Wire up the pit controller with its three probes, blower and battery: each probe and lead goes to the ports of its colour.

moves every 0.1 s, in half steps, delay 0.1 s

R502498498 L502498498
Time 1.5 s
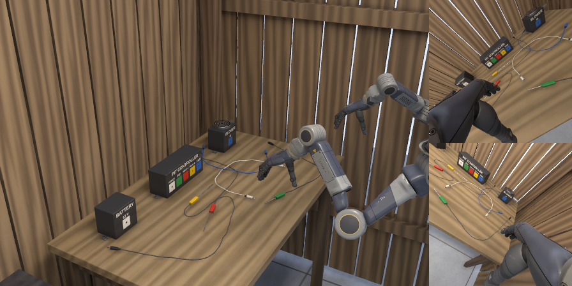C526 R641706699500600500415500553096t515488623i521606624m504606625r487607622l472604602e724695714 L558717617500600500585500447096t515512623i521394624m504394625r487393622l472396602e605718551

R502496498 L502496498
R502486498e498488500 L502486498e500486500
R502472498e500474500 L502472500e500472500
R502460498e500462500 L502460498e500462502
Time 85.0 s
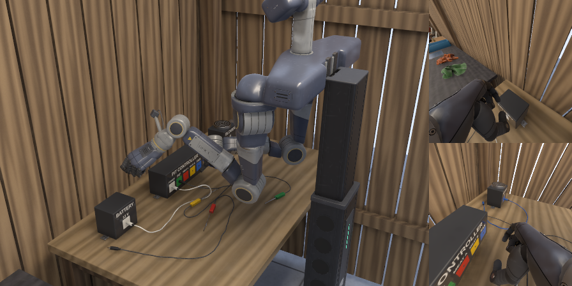C526 R494742688460589524552500585027t516518606i516576608m507544574r490541567l479539560e575708656 L433701608474588539583500556011t518472606i518434608m506456574r491460566l479461560e529705587

R557500587502492500500
R557500587502494500500
R555498589502494500500
R551500589502492500500
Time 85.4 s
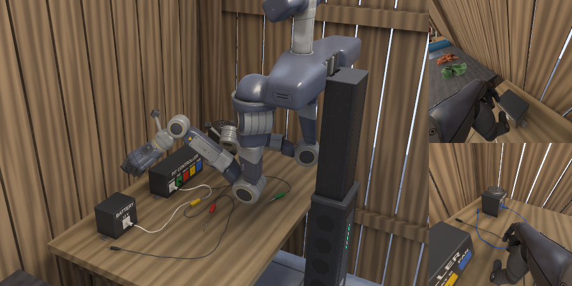C526 R506742708459588522547500588027t516518606i516576608m507544574r490541567l479539560e588708653 L433701608474588539583500556011t518472606i518434608m506456574r491460566l479461560e529705587

R547502590500492502500
R524506584500494502500
R477514573502496500500
R436520563
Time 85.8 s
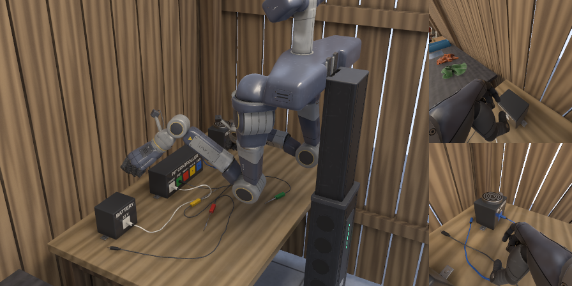C526 R512743727457588519542500591027t516518606i516576608m507544574r490541567l479539560e591708650 L434701608474588539583500556011t518472606i518434608m506456574r491460566l479461560e529705587

R417522555500498500500
R413524551500498500500
R414524549502498500500
R418520546
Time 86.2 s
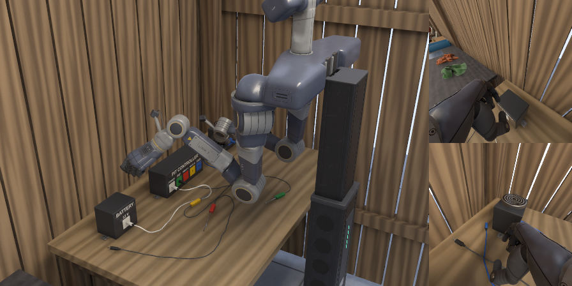C526 R492750741457588519540500592027t516518606i516576608m507544574r490541567l479539560e569706662 L433701608474588539583500556011t518472606i518434608m506456574r491460566l479461560e529705587

R424518544500498502500
R433516537
R450512527500498500500
R468506517
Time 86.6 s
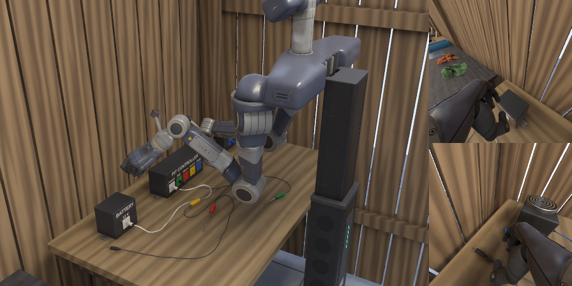C526 R478753749456588518539500592027t516518606i516576608m507544574r490541567l479539560e557701670 L433701608474588539583500556011t518472606i518434608m506456574r491460566l479461560e529705587

R487502507
hold
hold
hold
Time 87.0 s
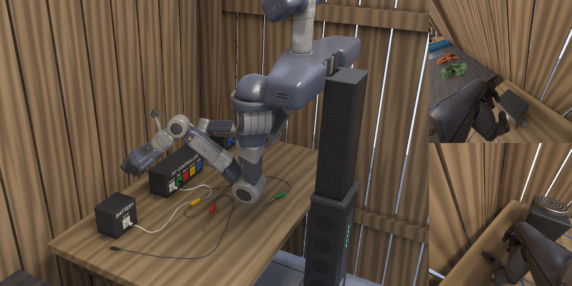C526 R476754751457588518538500592027t516518606i516576608m507544574r490541567l479539560e553699673 L433701608474588539583500556011t518472606i518434608m506456574r491460566l479461560e529705587

hold
R500498498
R500498496
hold
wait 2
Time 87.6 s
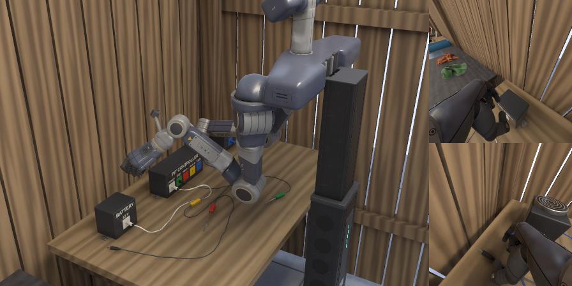C526 R475754751456588518538500592027t516518606i516576608m507544574r490541567l479539560e552699673 L433701608474588539583500556011t518472606i518434608m506456574r491460566l479461560e529705587

R488508505
R477520510500498500500
R477526510
R483528508
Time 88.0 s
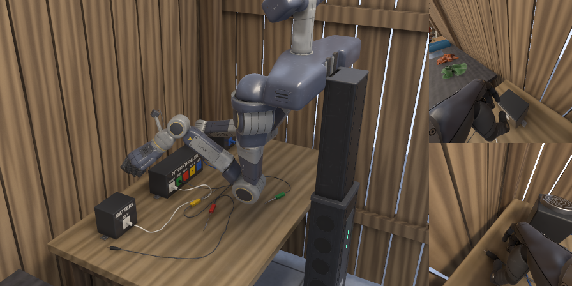C526 R471758753456588517538500593027t516518606i516576608m507544574r490541567l479539560e548695676 L433701608474588539583500556011t518472606i518434608m506456574r491460566l479461560e529705587

R490524505
R496518502
hold
Rt501500500
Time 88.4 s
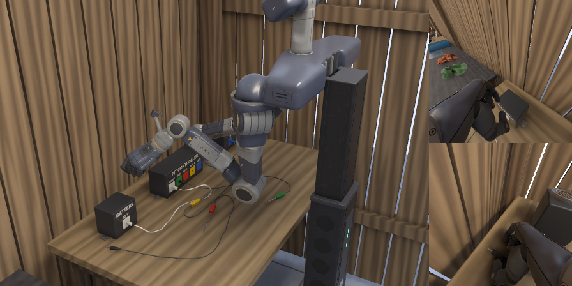C526 R469762754456588518538500593027t516518606i517576607m507544574r490541567l479539560e544692679 L433701608474588539583500556011t518472606i518434608m506456574r491460566l479461560e529705587

R504502498
hold
Rt500504500i500496500
hold
Ri500495500
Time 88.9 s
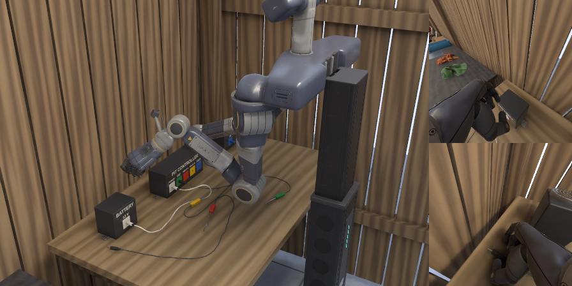C526 R469762754456588518538500593023t517520606i517573607m507544574r490541567l479539560e544692679 L433701608474588539583500556011t518472606i518434608m506456574r491460566l479461560e529705587

Rt499503500i500496500
Ri500496501
Ri500496501
Rt500504500i501496500
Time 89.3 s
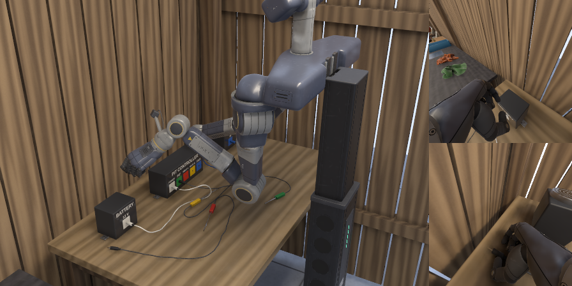C526 R469762754456588518538500593018t517523606i517568608m507544574r490541567l479539560e544692679 L433701608474588539583500556011t518472606i518434608m506456574r491460566l479461560e529705587

Ri501495500
Rt500504500i500495500
Rt500504500i500495500
Ri500495500
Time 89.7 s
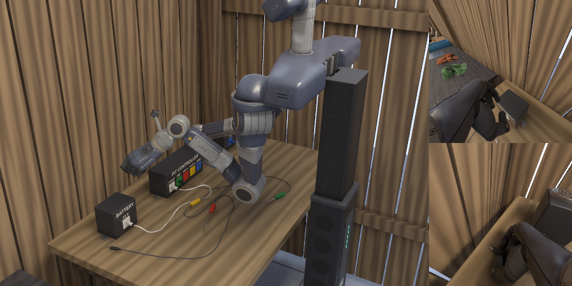C526 R469762754456588518538500593012t518526606i518563607m507544574r490541567l479539560e544692679 L433701608474588539583500556011t518472606i518434608m506456574r491460566l479461560e529705587

Rt500504500i501495500
Rt500504500i501496500
Rt500504500i501496500
Rt499504500i500496500
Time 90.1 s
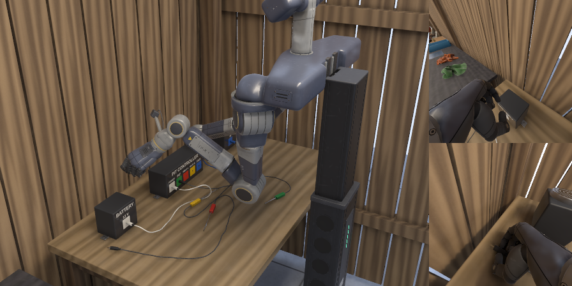C526 R469762754456588518538500593004t518531606i519557608m507544574r490541567l479539560e544692679 L433701608474588539583500556011t518472606i518434608m506456574r491460566l479461560e529705587

Rt499499500i499500500
Rt500502499i500498499m500500499r500500499l500500499
Rt500505498i501496497m500500497r500500497l500500497
Rt500507498i501494497l501500497
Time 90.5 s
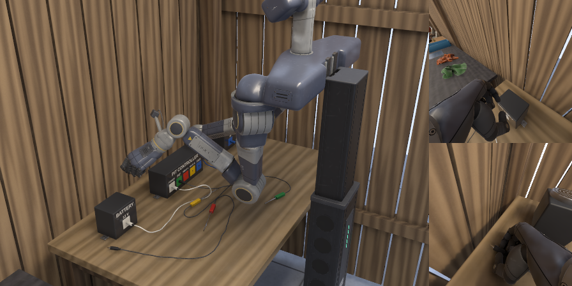C526 R469762754456588518538500593003t518532606i519556607m507544573r490541566l479539559e544692679 L433701608474588539583500556011t518472606i518434608m506456574r491460566l479461560e529705587

Rt500505498m500500497r500500497
Rt500506498i501493497m500500497r500500497l501501497
Rm500500497r500500497
Rm500500497r500500497
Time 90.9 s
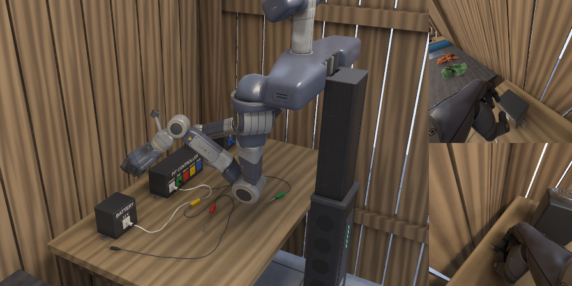C526 R470762754456588518538500593001t518534606i519556607m507544569r490540562l479540555e544692679 L433701608474588539583500556011t518472606i518434608m506456574r491460566l479461560e529705587

R504496498t501506497i502492496m500500497r500500497l500500498
R508476495t501507496i502491495m500500497l500500498
R515456490t501506497i502492496m500500497r500501497
R540452474t500503499i500494497m500500497l500501498
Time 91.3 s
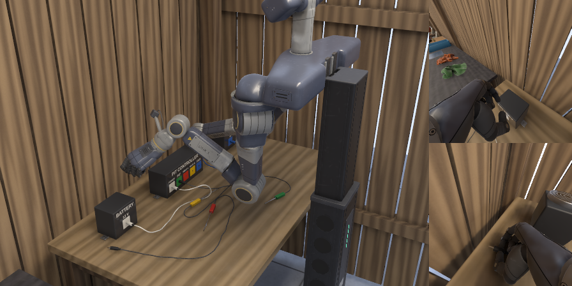C526 R470759753456588518538500593000t518535606i520556608m507544565r490540559l479540553e546693678 L433701608474588539583500556011t518472606i518434608m506456574r491460566l479461560e529705587

R566460457t501504498i500493496m500501498l500501499
R583468449t501505497i500492495r499501499
R589470447t502506497i502491495l500501499
R591474445500502500500t501507496i502491494r499501499
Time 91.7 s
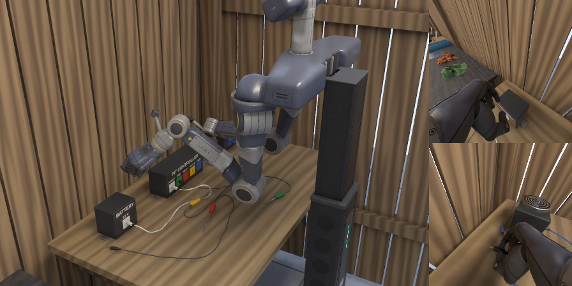C526 R485751744456588518538500593001t518535606i519556608m507545563r490542557l479541551e561703667 L434701608474588539583500556011t518472606i518434608m506456574r491460566l479461560e529705587

R591474445r500501499
R591474445r500501499
R587474443
R568478433500502500500
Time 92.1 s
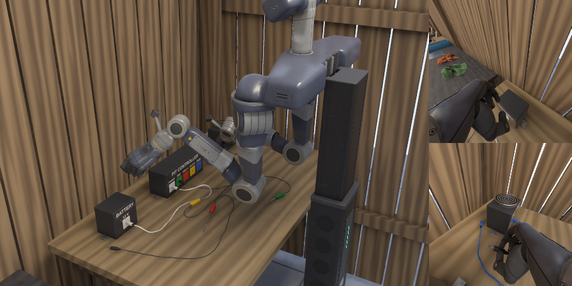C526 R505745732456588518538500592001t518535606i519556608m507545563r490543556l478542550e580708655 L433701608474588539583500556011t518472606i518434608m506456574r491460566l479461560e529705587

R540482420500504500500
R497490412
R461496407500504500500
R444500405500504500500
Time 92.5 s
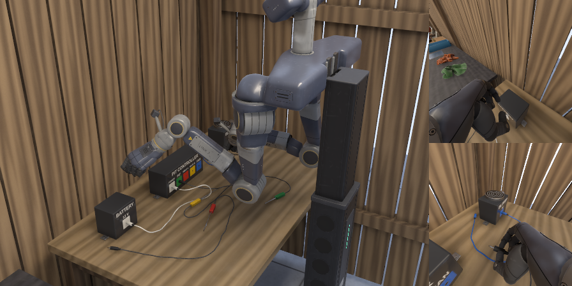C526 R510742715457588519540500591001t518535606i519556608m507545563r490543556l478542550e593708649 L434701608474588539583500556011t518472606i518434608m506456574r491460566l479461560e529705587

R442500405500504500500
R444502405500504500500
R447506411500504500500t501506497i502492495
R452530441500504500500t501505498i501493496
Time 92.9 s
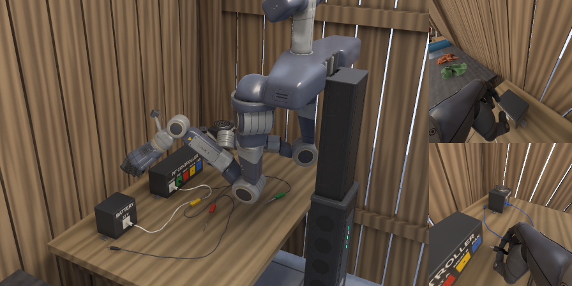C526 R497743694457588521544500590001t518535606i519556608m507545563r490543556l478542550e586708654 L433701608474588539583500556011t518472606i518434608m506456574r491460566l479461560e529705587

R459554474498504500500t501504498
R466554499498502500500t501505498
R473538511t501506497i502492495
R485518510t501507497i502491495
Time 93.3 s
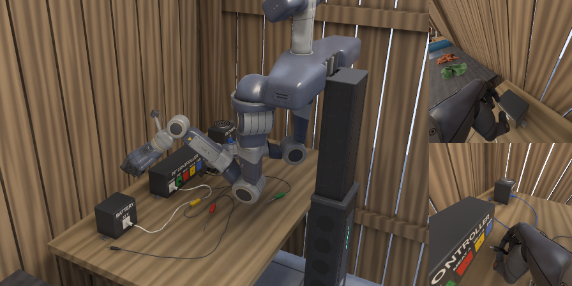C526 R487753690458588522546500589001t518535606i519556608m507545563r490543556l478542550e574708657 L433701608474588539583500556011t518472606i518434608m506456574r491460566l479461560e529705587

Rt501506497i502492495
R502498502500500500500t501503499i500494497m500500499
Rt501502499i500495497
Rm499500500l500500501
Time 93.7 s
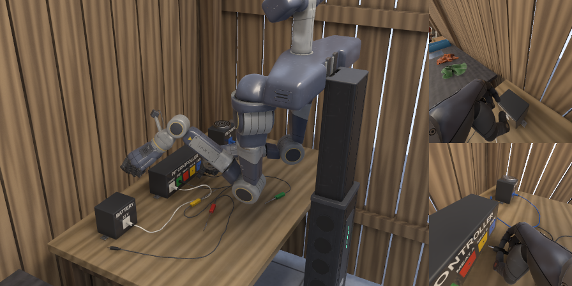C526 R487754690458588522546500589001t518534606i519556608m507545562r490543556l478542550e574708657 L433701608474588539583500556011t518472606i518434608m506456574r491460566l479461560e529705587

Rm500500501r500500501
R498498500500502498500
R490494505498508496500
R487494509495510494500
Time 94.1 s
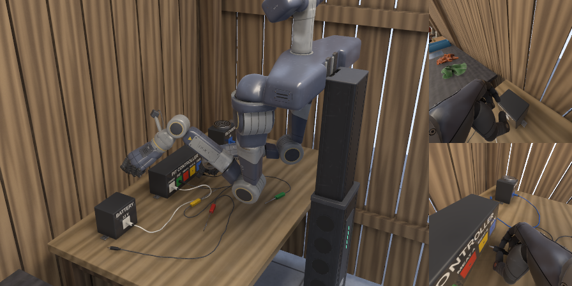C526 R486754691460589522548500588001t518534606i519556608m507545563r490543557l478542551e571707657 L433701608474588539583500556011t518472606i518434608m506456574r491460566l479461560e529705587

R485496510498506496500
R487498507
R490498505500502500500
R494498505
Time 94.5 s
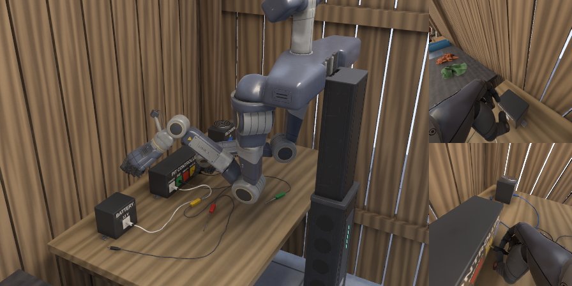C526 R483753693463590522551500586001t518534606i519556608m507545563r490543557l478542551e566706658 L433701608474588539583500556011t518472606i518434608m506456574r491460566l479461560e529705587

hold
Ri501494496
Rt501504498i501493496r500500499
Rt501505497i502492495
R496498502t502510495i503488492r500500501
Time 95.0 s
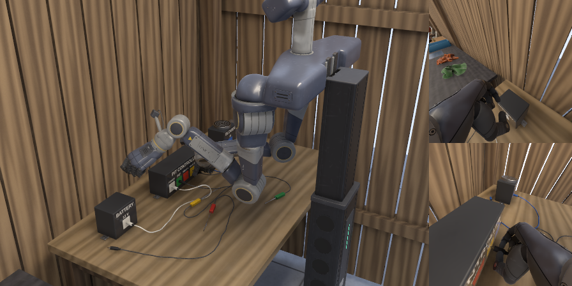C526 R483753693463590522551500586001t518534606i519556608m507545563r490543556l478542551e566706658 L433701608474588539583500556011t518472606i518434608m506456574r491460566l479461560e529705587

R492498505t502518490i504482486m500499501r500500501
R490498505498500498500t503522486i505478482
R488496505498502496500m499500500r500500499
R488494503498504496500t504523486i506476481m500501499
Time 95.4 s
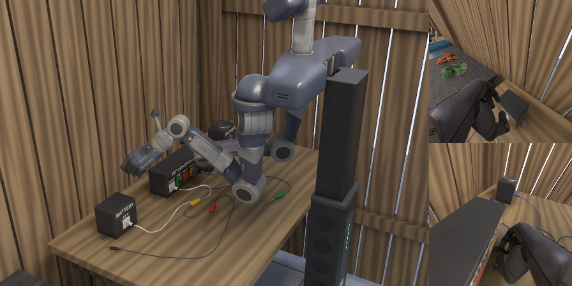C526 R482753694463590522551500586000t517535606i519556608m507544564r490543557l478542551e564706659 L433701608474588539583500556011t518472606i518434608m506456574r491460566l479461560e529705587

R486494503
R484494506500502498500r500501499
R484494506498504496500
R486494505498504498500
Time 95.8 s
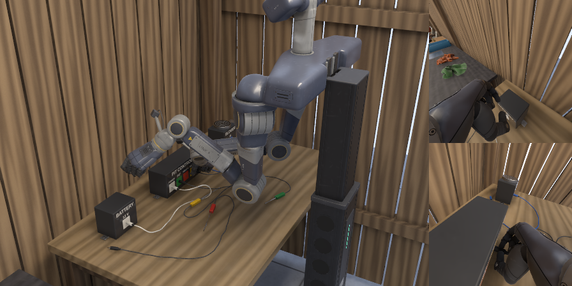C526 R481753694467592522554499584000t516535606i519556609m507545563r490543556l478542551e560704659 L434701608474588539583500556011t518472606i518434608m506456574r491460566l479461560e529705587

R484492506500502500500
R484492506500502500500
hold
Rt506523484i506477481
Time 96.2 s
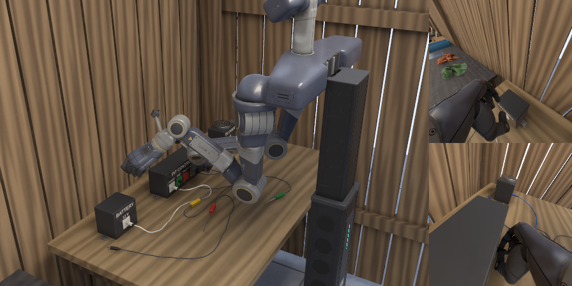C526 R480754695470593521556499583000t515536606i519556609m507545563r490543556l478542551e558703659 L434701608474588539583500556011t518472606i518434608m506456574r491460566l479461560e529705587

hold
hold
R494496503505494512500
R500498500510490517500
R504498498507492513500
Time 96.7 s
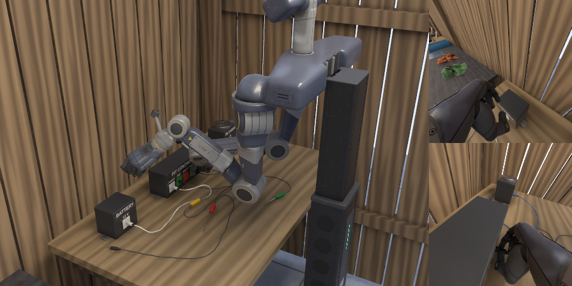C526 R480754695464590523554500584000t516536606i519556609m507545563r490543556l478542551e562705659 L433701608474588539583500556011t518472606i518434608m506456574r491460566l479461560e529705587

R504498496505494508500
R504496496502496504500
hold
hold
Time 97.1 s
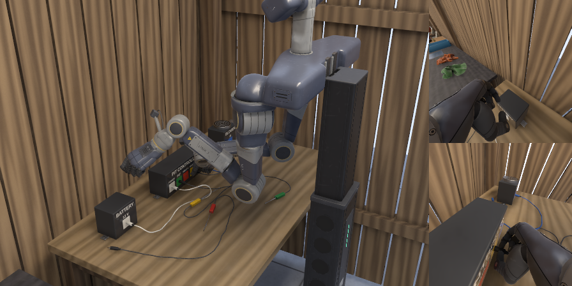C526 R480754695460588524551500586000t517536606i518556609m507545563r490543556l478542551e565706659 L433701608474588539583500556011t518472606i518434608m506456574r491460566l479461560e529705587

Rt502518489i504481487
Rt501507497i502493497
Rt500499500i500501500
R502498498t500498500i499502500
Rt500496500i499503499
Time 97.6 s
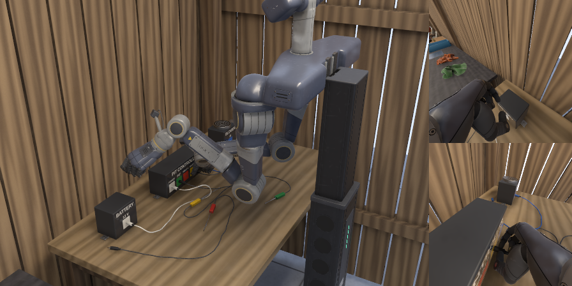C526 R481753694460588524551500586002t517535606i519557610m507545563r490543556l478542551e565706658 L433701608474588539583500556011t518472606i518434608m506456574r491460566l479461560e529705587

Rt500495500i499503499
Rt500493501i499509498m500499505r500498503l501498502
Rt500497500i499507499m500499506r500499503l500499503
Rm499500506r500498506l501498506
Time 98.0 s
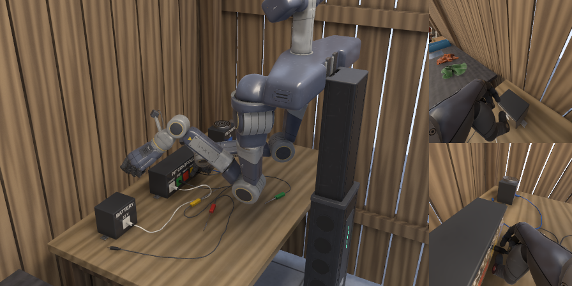C526 R480753694460588524551500586012t517528607i517566608m507544567r490542558l478540553e565706658 L433701608474588539583500556011t518472606i518434608m506456574r491460566l479461560e529705587

Ri500501500m499500506r500499504
Ri500499500m500499505l500500503
Rr500500502l500500502
R504496500r500500502
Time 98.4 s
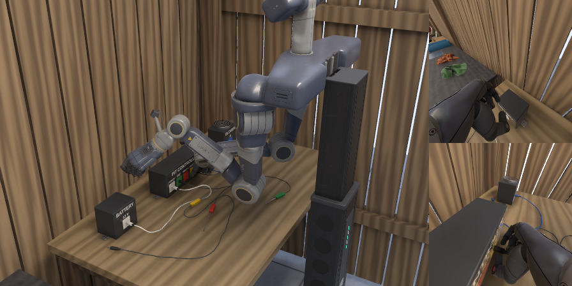C526 R481753694460588524551500586011t517528606i517566608m506544573r490541562l478539558e565706658 L433701608474588539583500556011t518472606i518434608m506456574r491460566l479461560e529705587

R510482495m500500501r500500502
R521466488r500500502l501500501
R536458478
R551458469r500499501
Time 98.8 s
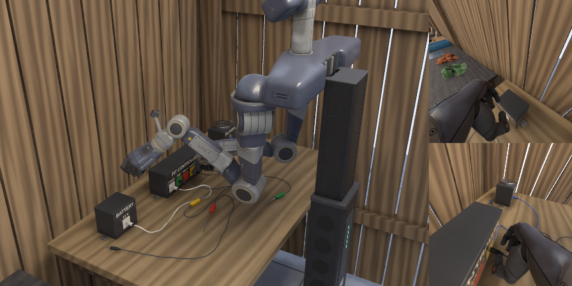C526 R485747692460588524551500586011t517529606i517566608m507543574r490541565l479539559e569707658 L433701608474588539583500556011t518472606i518434608m506456574r491460566l479461560e529705587

R562464462r500499501
R570472457
R566478461
R557482466
